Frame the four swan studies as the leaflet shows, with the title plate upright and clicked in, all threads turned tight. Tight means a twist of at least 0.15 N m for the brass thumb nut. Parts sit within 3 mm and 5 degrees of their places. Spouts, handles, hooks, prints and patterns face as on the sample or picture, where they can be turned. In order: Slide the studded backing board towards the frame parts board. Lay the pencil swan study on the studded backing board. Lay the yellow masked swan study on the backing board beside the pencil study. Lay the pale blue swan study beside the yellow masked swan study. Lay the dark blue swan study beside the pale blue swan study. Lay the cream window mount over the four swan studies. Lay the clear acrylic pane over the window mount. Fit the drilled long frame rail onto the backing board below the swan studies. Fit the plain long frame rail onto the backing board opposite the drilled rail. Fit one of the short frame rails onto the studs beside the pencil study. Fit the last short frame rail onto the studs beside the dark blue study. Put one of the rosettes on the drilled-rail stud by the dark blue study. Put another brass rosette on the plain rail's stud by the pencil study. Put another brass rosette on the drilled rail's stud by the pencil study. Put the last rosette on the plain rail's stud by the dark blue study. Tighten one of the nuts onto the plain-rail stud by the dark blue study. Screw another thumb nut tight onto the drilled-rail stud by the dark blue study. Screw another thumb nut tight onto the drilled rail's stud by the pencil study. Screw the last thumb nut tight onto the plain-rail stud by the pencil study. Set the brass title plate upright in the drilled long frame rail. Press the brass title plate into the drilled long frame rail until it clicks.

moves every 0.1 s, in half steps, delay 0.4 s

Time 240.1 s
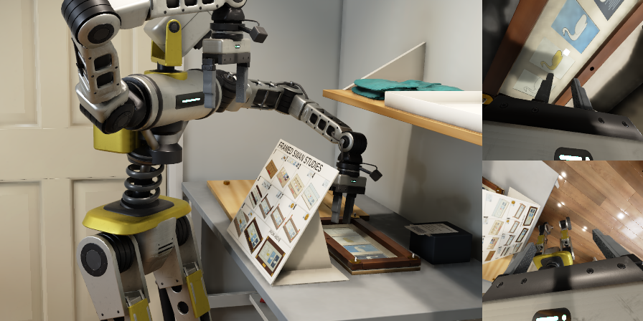C511 R492544606500600500449500414110e433502567 L569636715487598485423481440035e534557776

L436484582511508493500e430434520
L430490575511508491500e425438516
L426498567510506491500
L418508559510504491500
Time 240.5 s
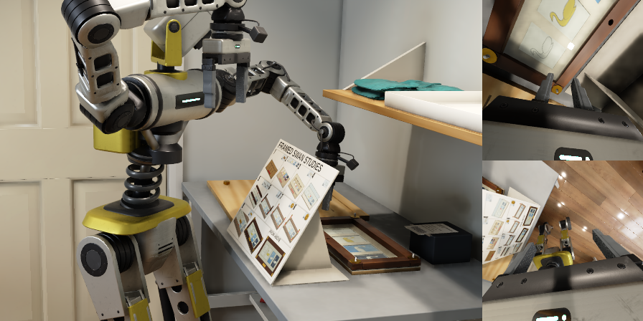C511 R492544606500600500449500414110e433502567 L557633734488599489420484442035e521543785

L418516548507500492500
L422522535502496494500
L435522522499494497500
L453516513499494497500
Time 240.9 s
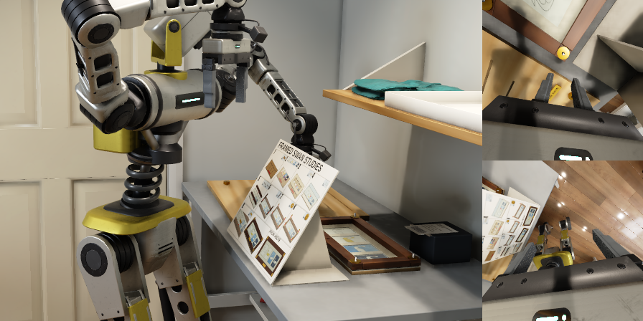C511 R492544606500600500449500414110e433502567 L542630750495600497417494445035e505528789

L472510507
hold
L497502501
hold
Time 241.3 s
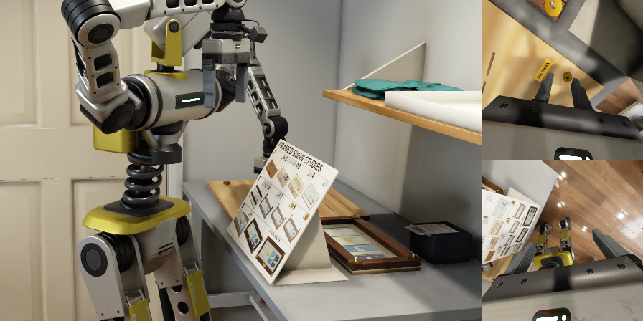C511 R492544606500600500449500414110e433502567 L525634758500600500418499443035e497520788

hold
hold
L504518495500502500500
L505536493500506500500
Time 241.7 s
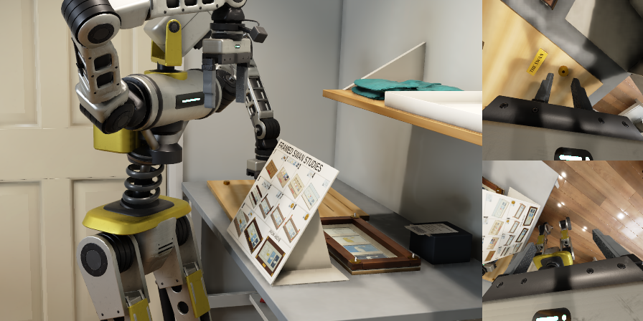C511 R492544606500600500449500414110e433502567 L522636759500600499418500442035e495520788

L504540495
L501532498
L501518498
hold
hold
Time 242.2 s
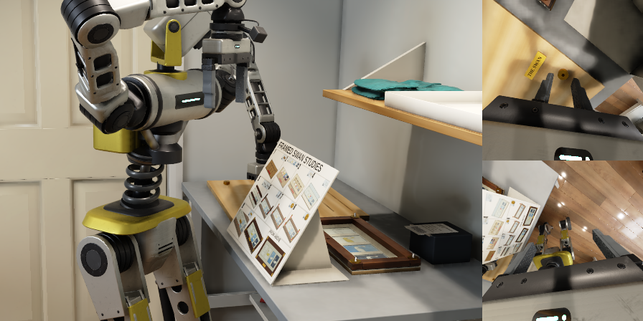C511 R492544606500600500449500414110e432502567 L522639758500600499417500444035e498524789

L500500500502500501477
hold
hold
hold
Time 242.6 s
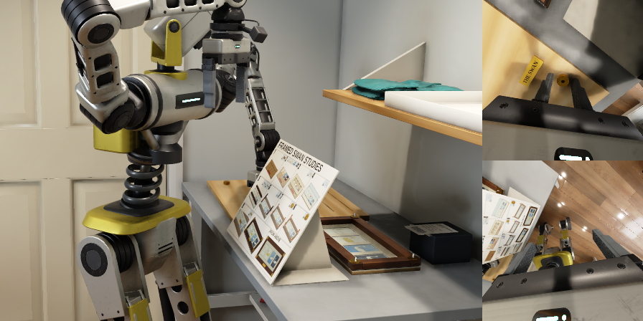C511 R492544606500600500449500414110e432502567 L522644758500600499417500444035e501528789

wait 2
L500478500
L502458501
L517452500498502499500
L541458497499502497500e487478494
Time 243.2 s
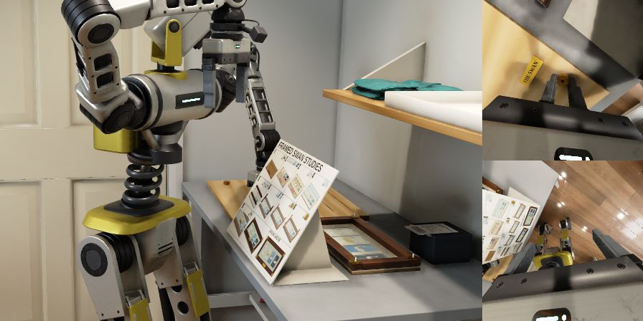C511 R492544606500600500449500414110e433502567 L522644758500600500417500444022e501528790

L568468487499500497500e506504500
L588480473497496497500
L588490452497488497500
L580496434496480499500
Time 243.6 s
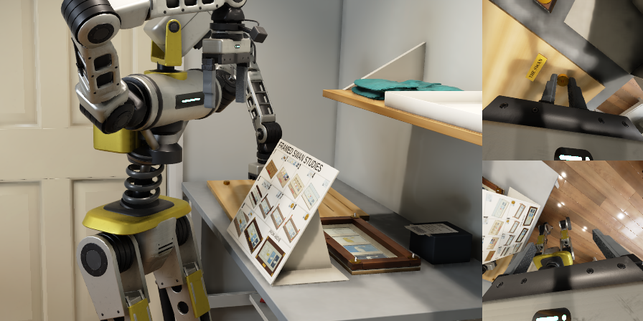C511 R492544606500600500449500414110e433502567 L524637758500600500417500445022e498522788

L565500421496474501500
L555504413496470501500
L549506407495468502500
L544508403495468502500
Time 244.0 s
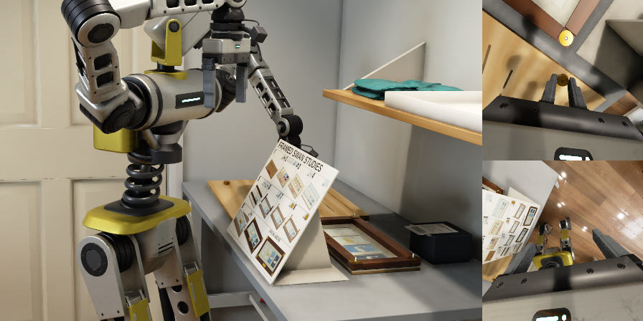C511 R492544606500600500449500414110e432502567 L541632752502600498419501442022e503526789

L542510404497468503500
L542510404498468506500
L542508404498468506500
L542508404499470504500
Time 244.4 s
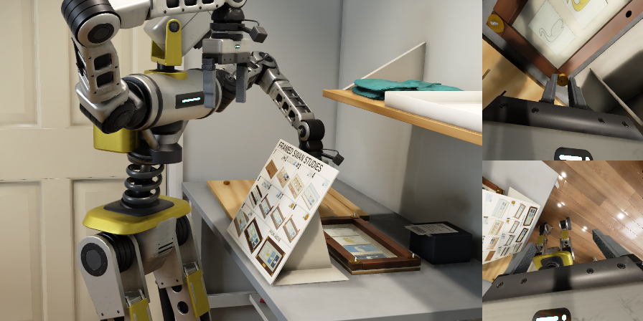C511 R492544606500600500449500414110e432502567 L553633734501600495433498426022e518540787

L545508408499472502500
L547506408499474502500e558546423
L552504410501476503500e553540419
L556504411501476503500e547538413
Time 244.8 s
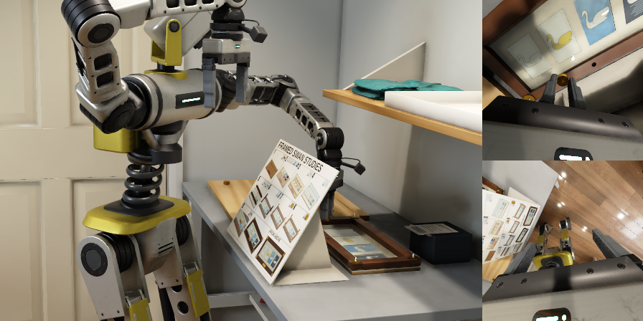C511 R492544606500600500449500414110e432502567 L563635713499600494453494412022e533556777

L560502417502478501500
L565500421503482499500
L570498425503486499500
L574496428505488498500
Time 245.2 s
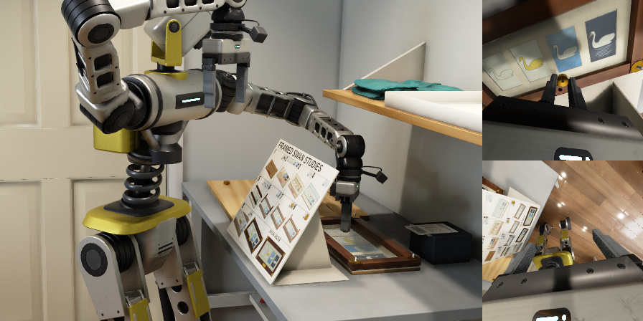C511 R492544606500600500449500414110e432502567 L573636693498600494471494404022e546567761

L572496438505492498500
L566496449505494498500
L552496465503496497500
L536496476
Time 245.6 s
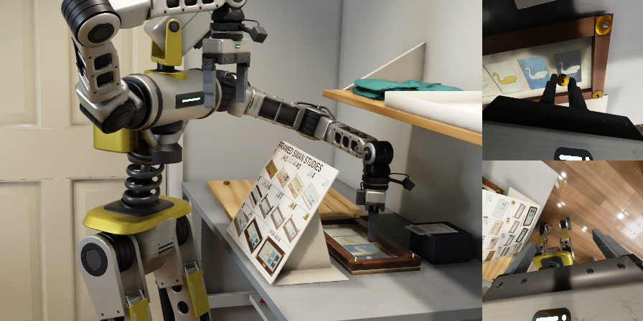C511 R492544606500600500449500414110e433502567 L587636675498600496485495401022e554573740

L518498489501500496500
hold
hold
hold
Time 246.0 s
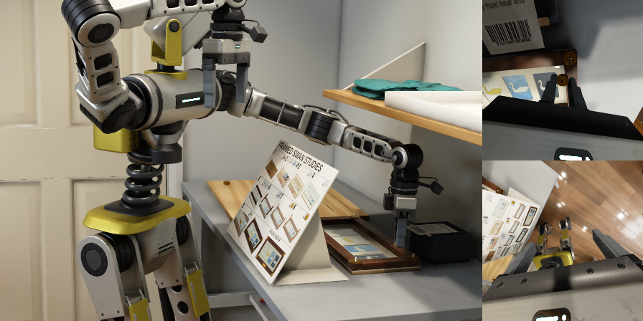C511 R492544606500600500449500414110e432502567 L601635663499600499491499400022e557572720

hold
hold
hold
hold
